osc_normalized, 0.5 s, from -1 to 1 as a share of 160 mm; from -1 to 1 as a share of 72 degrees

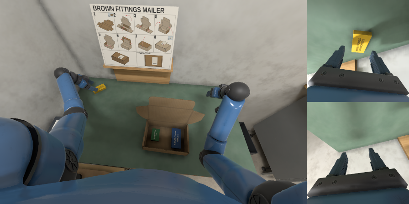R 566 -282 187, 58 -4 -82, 8 100 0, 60. L 634 544 66, 42 -28 -86, 70 71 11, 72. Base. Head 8 55. Camera 101 10 716, 57 8 -82, 14 -99 0

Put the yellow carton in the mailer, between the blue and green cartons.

[0.000, 0.000, 0.000, 0.000, 0.000, 0.000, -0.27, 0.124, -0.101, -0.244, 0.000, 0.000, 0.000, -0.29, 0.000, 0.000, 0.000, 0.000, 0.000]
